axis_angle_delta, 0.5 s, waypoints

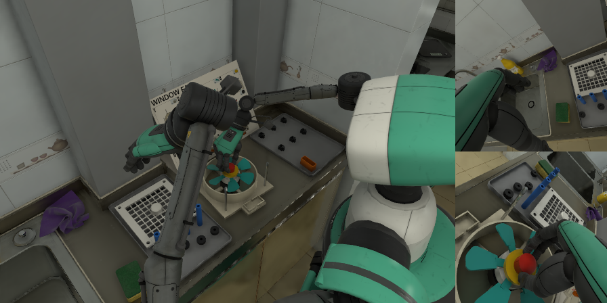R 507 -220 873, -1 0 -100, 17 99 0, 25, tips 15 27 124, 24 67 125, 6 66 125, -10 40 63, -21 39 57. L 425 172 1247, 0 0 -100, -100 0 0, 96, tips 15 12 123, 21 -106 124, 4 -106 125, -13 -107 122, -28 -104 102. Base. Camera 110 507 1719, 36 -63 -69, -87 -49 1

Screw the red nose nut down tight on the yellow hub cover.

right position: -0.1 0.1 0.1; rotation: 0.01 0.00 -1.00 47.4; gripper: 1.0; thumb: 0.2 1.5 -0.4; index: -0.1 -0.7 -0.2; middle: 0.0 -0.8 -0.2; ring: 0.0 0.0 -0.5; little: 0.0 0.1 -0.4
left position: -0.1 0.0 0.0; rotation: 0.30 -0.93 0.21 0.1
base: 0.0 0.0 0.0
